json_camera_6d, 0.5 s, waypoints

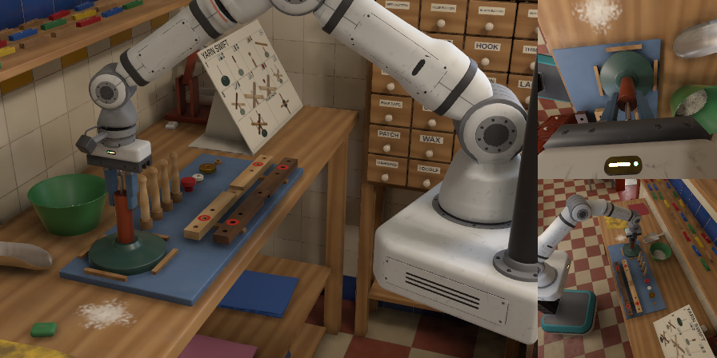R -275 40 1371, -1 91 42, -93 -16 33, 29. Base. Camera 1539, -1 -91 -41
{"arm": {"position": [-0.275, 0.040, 1.371], "rotation": [-0.361, 0.387, -0.848, -0.932, -0.157, 0.326], "gripper": 0.029}, "base": [0.000, 0.000, 0.000]}

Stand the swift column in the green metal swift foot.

{"arm": {"position": [-0.275, 0.041, 1.372], "rotation": [-0.362, 0.388, -0.848, -0.932, -0.151, 0.328], "gripper": 0.062}, "base": [0.000, 0.000, 0.000]}
